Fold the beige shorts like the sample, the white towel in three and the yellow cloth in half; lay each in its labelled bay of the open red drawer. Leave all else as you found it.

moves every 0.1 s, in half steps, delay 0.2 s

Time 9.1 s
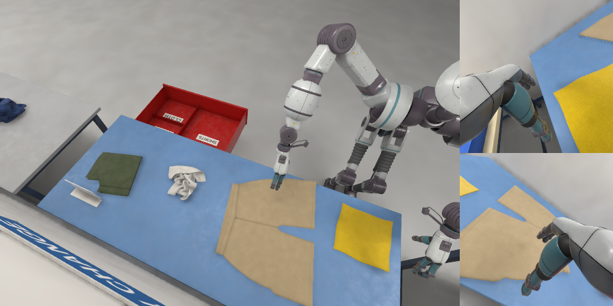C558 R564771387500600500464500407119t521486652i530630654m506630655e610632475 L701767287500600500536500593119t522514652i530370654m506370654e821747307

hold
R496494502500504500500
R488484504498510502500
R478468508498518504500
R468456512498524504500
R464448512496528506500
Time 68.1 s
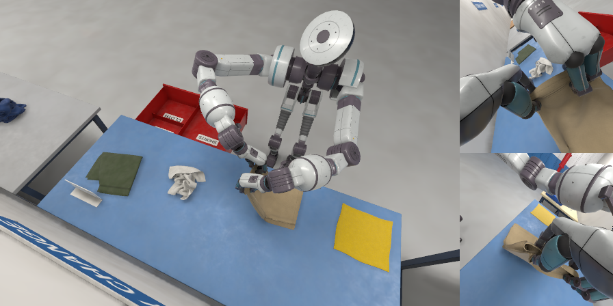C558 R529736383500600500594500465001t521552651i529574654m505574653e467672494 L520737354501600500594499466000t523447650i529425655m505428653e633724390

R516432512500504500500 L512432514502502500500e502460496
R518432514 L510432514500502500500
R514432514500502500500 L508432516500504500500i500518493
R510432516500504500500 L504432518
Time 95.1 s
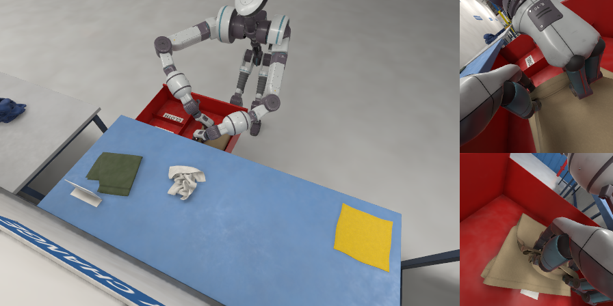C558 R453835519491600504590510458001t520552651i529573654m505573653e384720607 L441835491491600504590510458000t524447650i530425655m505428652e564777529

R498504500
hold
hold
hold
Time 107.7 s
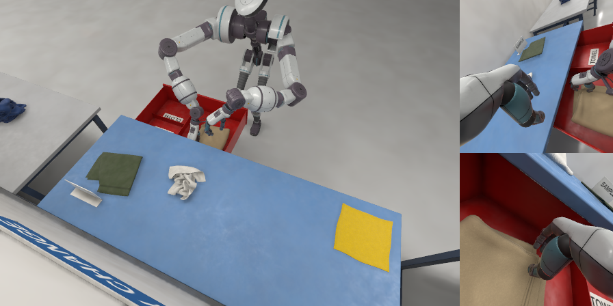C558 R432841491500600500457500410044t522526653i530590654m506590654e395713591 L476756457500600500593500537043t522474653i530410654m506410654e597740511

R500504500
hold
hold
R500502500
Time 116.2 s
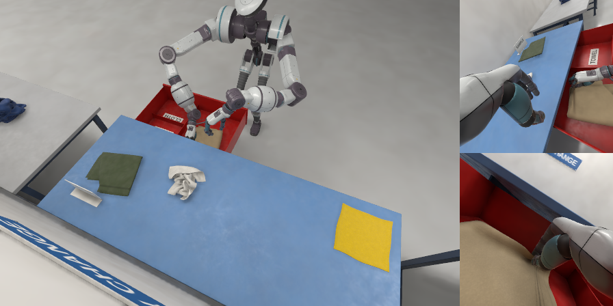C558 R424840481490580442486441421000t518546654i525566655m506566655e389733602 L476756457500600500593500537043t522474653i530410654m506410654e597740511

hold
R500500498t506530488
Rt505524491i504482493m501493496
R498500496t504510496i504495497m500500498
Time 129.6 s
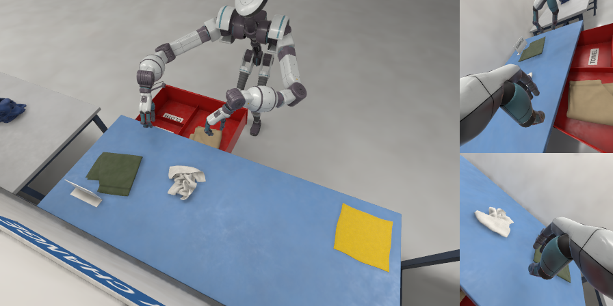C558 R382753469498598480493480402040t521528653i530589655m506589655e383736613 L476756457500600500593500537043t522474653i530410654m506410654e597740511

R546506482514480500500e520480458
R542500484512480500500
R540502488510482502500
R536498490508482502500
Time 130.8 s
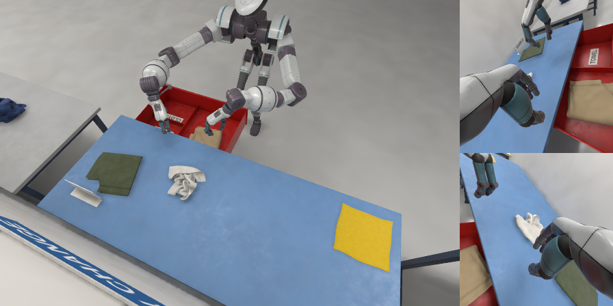C558 R404754462500600499528499404040t521528653i530589655m506589655e393729595 L476756457500600500593500537043t522474653i530410654m506410654e597740511

hold
hold
hold
B501500500
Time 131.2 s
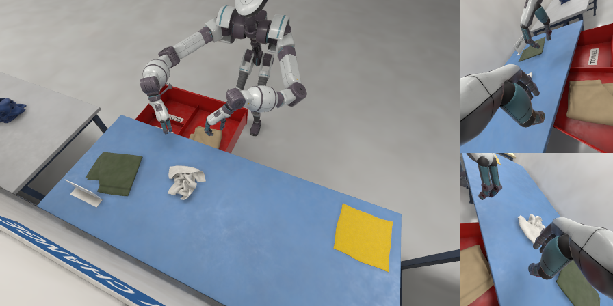C558 R405754462500600500530500405040t521528653i530589655m506589655e393729595 L476756457500600500593500537043t522474653i530410654m506410654e597740511

B508499500
B520498500
B535497500
B548497501
B558496501
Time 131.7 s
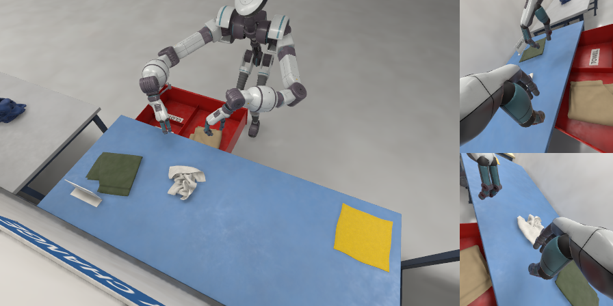C558 R403752459500600499530499405040t521528653i530589655m506589655e390729588 L474755454500600499593501537043t522474653i530410654m506410654e593740505

B562495501
B563495501
B559496501
B551496500
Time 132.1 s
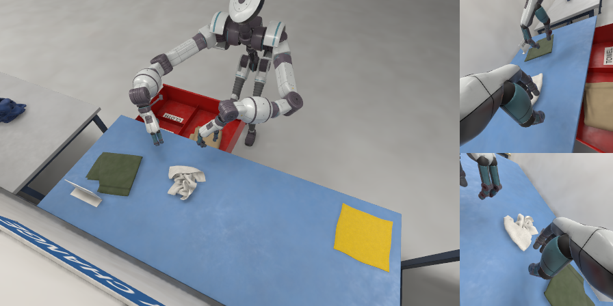C558 R393754435500600500530500405040t521528653i530589655m506589655e379729565 L464757430500600500593500537043t522474653i530410654m506410654e583740482

B540497500
B527498500
B512499500
hold
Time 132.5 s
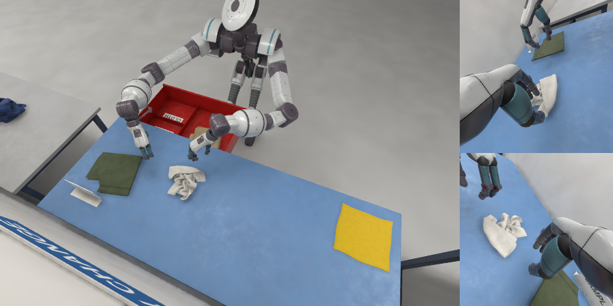C558 R384755416500600501530500405040t521528653i530589655m506589655e372729548 L455757411500600500593500537043t522474653i530410654m506410654e575740466

hold
hold
hold
hold
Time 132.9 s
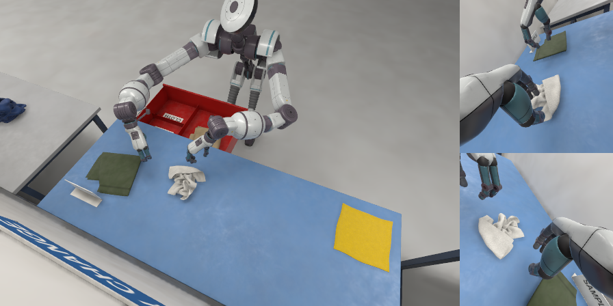C558 R384753416500600500530500405040t521528653i530589655m506589655e372729548 L455756411500600500593500537043t522474653i530410654m506410654e575740465

hold
hold
hold
hold
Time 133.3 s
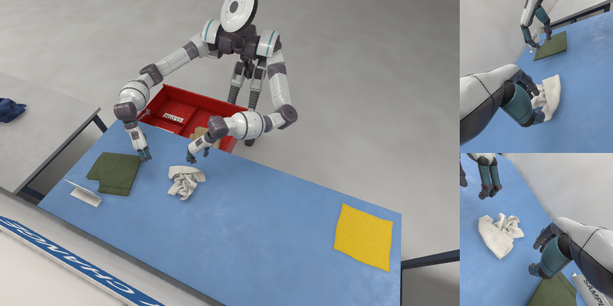C558 R383754416500600500530500405040t521528653i530589655m506589655e372729548 L454757411500600500593500537043t522474653i530410654m506410654e575740465

hold
R510510494500496500500 L500512494500504500500t500499500
R522518488500492500500t500499500m500501500 L502522490500510500500t500495500i500502500m500501500
R538530478500486500500 L502536484500516500500t500500501i500499500m500499500
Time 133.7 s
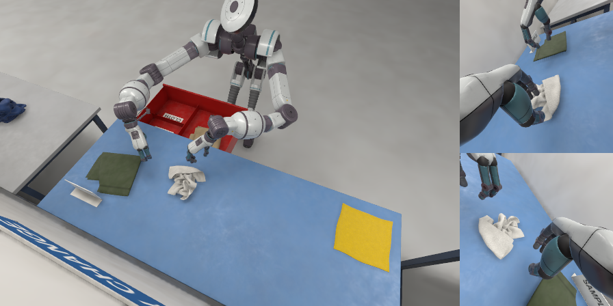C558 R384754416500600500530500405040t521528653i530589655m506589655e372729548 L454756411500600500593500537043t522474653i530410654m506410654e575740465

R546536472500484500500t500498500i500501500 L504544480500522500500t500495500i500503500m500502500
R552542470500482500500 L504552476500524500500t499500500i500501500m500501500
R550540470500482500500 L504552476500524500500i500501500m500501500
R550540472500482500500 L502550480500524500500t500494499i500503500m500501500
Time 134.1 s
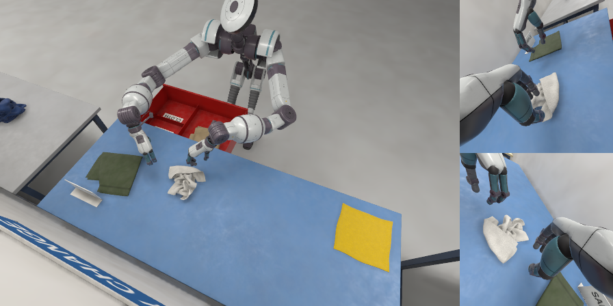C558 R392760411500600500540500408042t521527653i530589655m506590655e377733542 L455764407500600500597500524039t522471653i530412654m506411654e573744466

R550540472500482500500i500501500m500501500 L502548480500522500500t500499500i500501500
R550542472500480500500 L504548478500522500500t500498500i500503500m500504500
R550540472500482500500e538506466 L502548478500522500500t500496500i500503500m500502500
R542532476500486500500 L502542482500520500500t500501500i500501500m500500501
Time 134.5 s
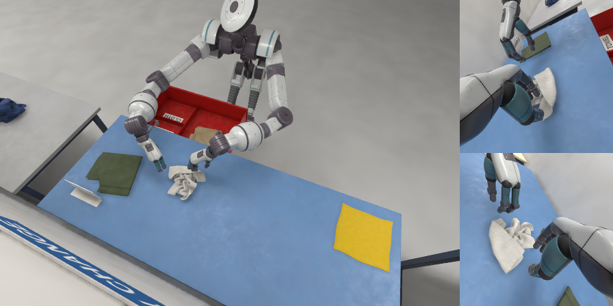C558 R401768406500600500550500414043t521526653i530590655m506590655e383735537 L456774403500600500600500510034t521468653i530414654m506412654e569746467

R528522484500490500500 L502530488500514500500t500500501i500501500m500502500
R514512492498494500500 L500514494t500495499i500504499
L500504498t500501500i500501500m500502500
Lt500501500
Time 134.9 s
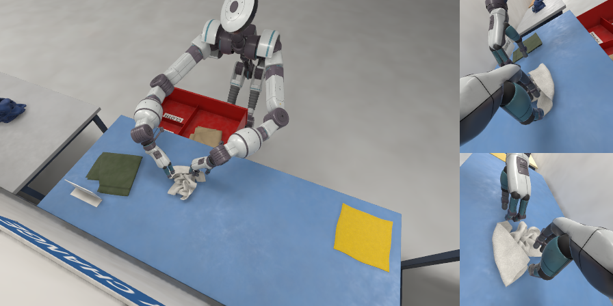C558 R410775401500600501560500420044t521526653i530591655m505591655e391737530 L456783399500600500600500495032t521468653i530416654m506415655e564748467

hold
L500500500
R500500500
hold
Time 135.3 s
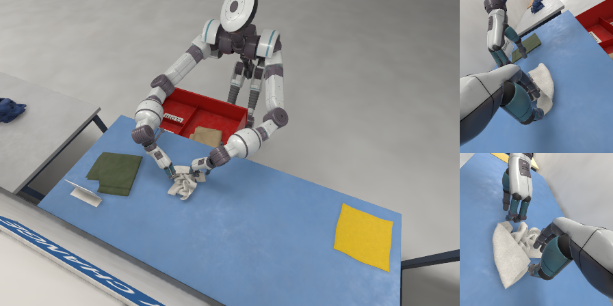C558 R410775401500600500560500420044t521526653i530591655m505591655e391737530 L456783399500600500600500495031t521468653i530417654m506416655e564748467

L502500498
hold
hold
hold
R500516500 L498512500500498502500
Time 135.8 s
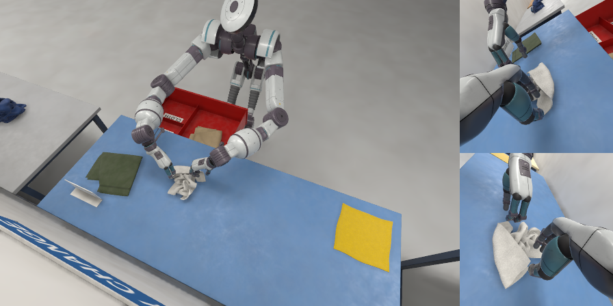C558 R410775401500600500560500420044t521526653i530591655m505591655e390737530 L456783399500600500600500495031t521468653i530417654m506416655e564748467

R500530500498500498500 L498524500500496504500
R500540500496500496500 L500532500500494506500e516518504
R500538500496500496500 L498528498500494506500m500501500
R500538502496500498500 L498528498500494506500
R500536502496500498500 L498528500500494508500
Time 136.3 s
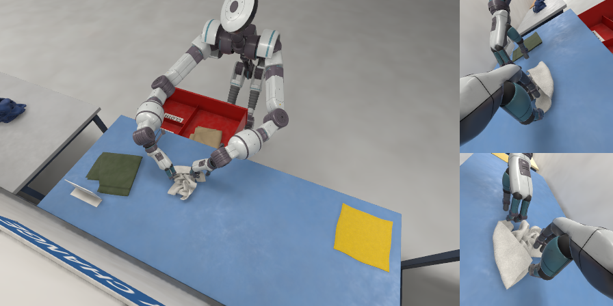C558 R410781401502600498560497420044t521526653i530591655m505591655e390742532 L456787399497600500600503498031t521468653i530417654m506416655e566751468

R500540502496500496500 L500530500498494508500
R502534500 L498528498498496506500
R502524500498500498500 L500518498
L500506498500498502500
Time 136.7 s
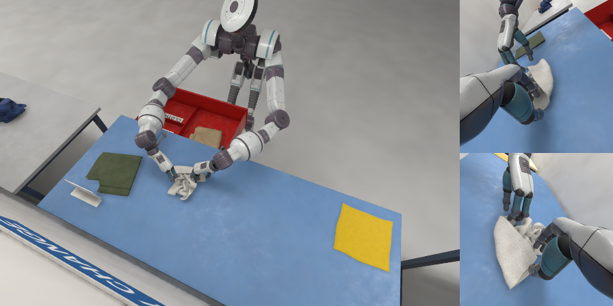C558 R410789401504600495560494420044t521526653i530591655m505591655e391747534 L455793399492600499600508502031t521468653i530417654m506417655e568756470

hold
hold
hold
Rt501501500i500498500m500498500 L500500500
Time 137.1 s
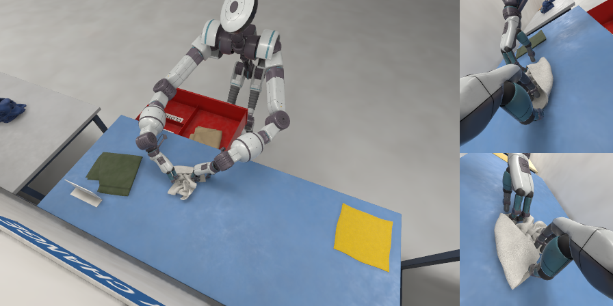C558 R410791401504600495560493420044t521526653i530591655m505591655e391748534 L455795398491600499600509503031t521468653i530417654m506417655e568757470

Rt501502500i500499500m500499500
Rt501508499i500495499m500497499
Rt500499500i499500500m500499500
Rt500504499i500496499m500497499
Rt500498501i500501501m500499501
Rt500499500m501500500
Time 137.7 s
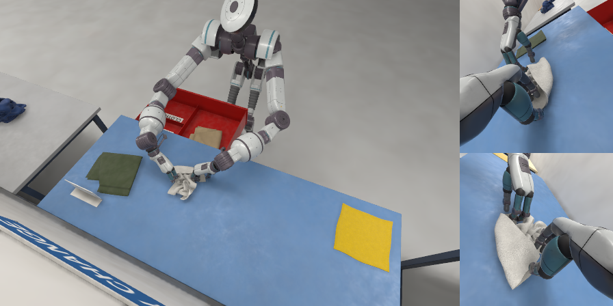C558 R410791401504600495560493420037t522530652i530587654m506587654e391748534 L455795398491600499600509503031t521468653i530417654m506417655e569757470

Rt500508499i500495499m500497499
Rt500501500i500498500m500498500
Rt500502500i500497500m500499500
Rt501507499i500494499m500497500
Rt500501501i500498500m500498500
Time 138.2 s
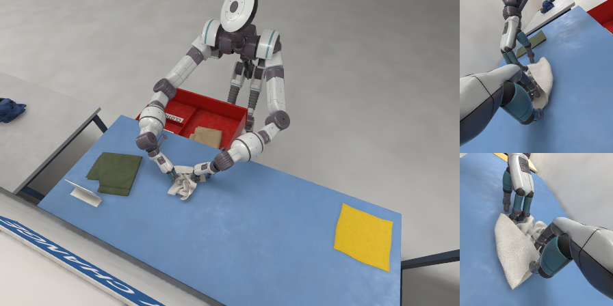C558 R410791401504600495560493420032t522532653i530585654m506585654e391748534 L455795398491600499600509503031t521468653i530417654m506417655e569757470

Rt500502500i500498500
Rt500508498i500494499m500496499
Rt499500500i500499500m500498500
Rt500499500i500501500m500500501
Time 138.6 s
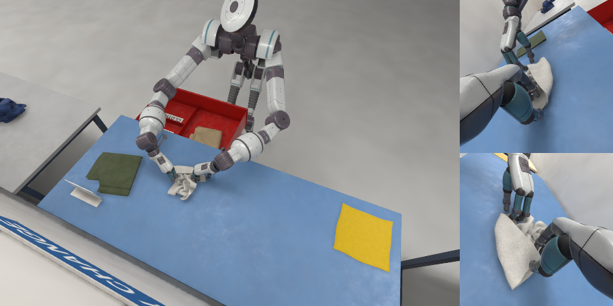C558 R410791401504600495560493420027t522535653i530582654m506583654e391748534 L455795398491600499600509503031t521468653i530417654m506417655e569757470

Rt500504500i500498500m500499500
Rt500499501i500500501m500498500
Rt500504499i500498499
Rt500496501i500501501
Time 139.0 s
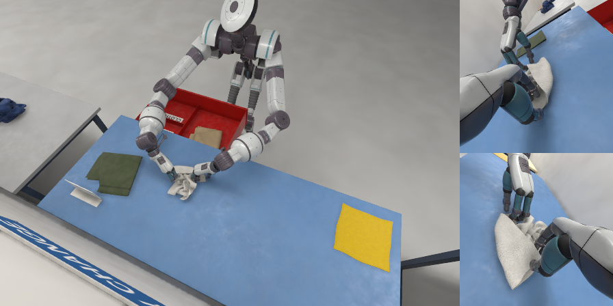C558 R410791401504600495560493420021t522539652i530579654m506581654e391748534 L455795398491600499600509503031t521468653i530417654m506417655e569757470

Rt500502500i500498500
Rt501509498i500493499m500497499
Rt500500501i500499500m500497500
Rt500502500i500498500m500499500
Rt500508497i500494498m500497499
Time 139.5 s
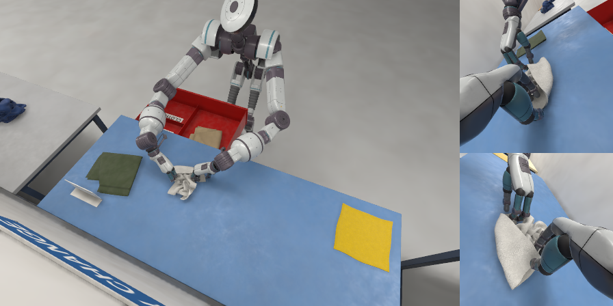C558 R410791401504600495560493420012t522544652i530574654m506578654e391748534 L455795398491600499600509503031t521468653i530417654m506417655e569757470

Rt501516495i500489497m500495498
Rt501515495i500490497m500494498
Rt502515495i500490497m500495499
Rt502515495i499489496m500496499
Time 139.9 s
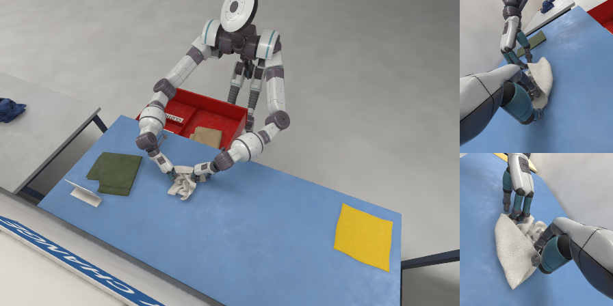C558 R410791401504600495560493420001t522550650i530570653m506573652e391748534 L455795398491600499600509503031t521468653i530417654m506417655e569757470

Rt502516494i499488496m500496499
Rt502517493i499487495m500495498
Ri500486495
Rt502517493m501495499
Rt502518493i500485495
hold
Rt502519493i499485494m500495498
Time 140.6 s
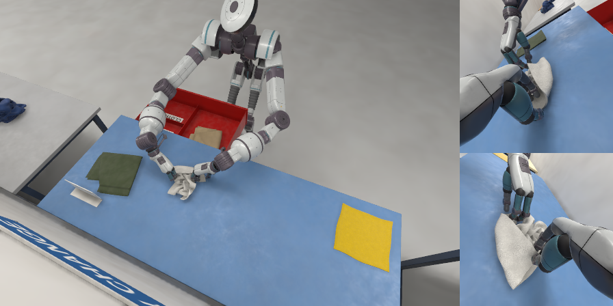C558 R410791401504600495560493420000t522551650i530570653m506570652e391748534 L455795398491600499600509503031t521468653i530417654m506417655e569757470

Ri499485494
Rm500494498
Rt502520492i499484494
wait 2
L500502500
Rm500494498 L500504500
L500506500
Rt502521492i500483494 L500506500
